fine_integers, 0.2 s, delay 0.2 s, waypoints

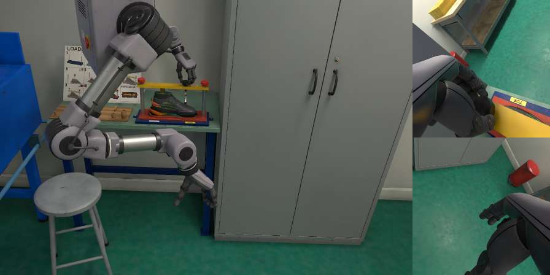R 142 -299 882, -28 -9 -96, 96 6 -29, 96, tips 15 -12 123, 26 105 124, 5 106 125, -16 106 122, -40 102 103. L 419 416 988, 0 2 -100, -45 89 1, 27, tips 16 -26 124, 22 -68 124, 5 -70 125, -12 -43 56, -28 -40 50. Base. Camera -258 -1154 1691, 39 76 -51, 90 -43 4
14187,-29874,88250,-20216,-21726,3903,9600,1503,-1208,12305,2592,10545,12443,500,10634,12532,-1610,10620,12174,-3972,10203,10318,41874,41643,98769,-7264,30519,227,2748,1635,-2628,12358,2236,-6779,12437,500,-6973,12464,-1178,-4286,5562,-2774,-4011,5049,0,0,0

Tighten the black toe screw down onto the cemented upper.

14262,-29899,88271,-20217,-21721,3892,9600,1499,-1201,12307,2592,10539,12445,500,10631,12533,-1610,10615,12175,-3972,10200,10320,42067,41665,98768,-75,31430,75,1314,1535,-5128,11558,2136,-5679,12237,500,-5773,12068,-1163,-4257,5581,-2745,-3985,5089,113,2,-4
